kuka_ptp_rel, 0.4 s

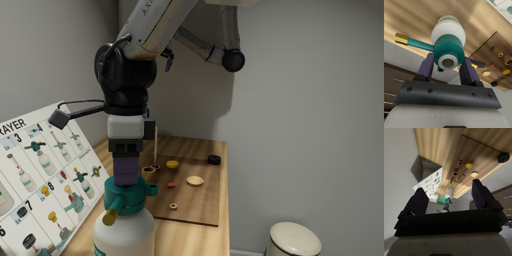R joints -22 14 -1 140 34 -100 -90, 262 -195 375, 16 39 -91, -92 -27 -28, 94. L joints 1 79 -59 106 52 -42 -127, 230 489 239, 0 0 -100, 24 -97 0, 56. Torso joints 707. Base. Camera 134 919 450, -3 -96 -29, -100 1 8

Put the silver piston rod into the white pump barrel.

R: PTP_REL {A1 -0.01, A2 0.06, A3 0.09, A4 0.03, A5 0.07, A6 -0.04, A7 -0.01}
L: PTP_REL {A1 0.18, A2 0.68, A3 0.89, A4 5.55, A5 -2.72, A6 -3.83, A7 6.73}
L: GRIP(53.4)
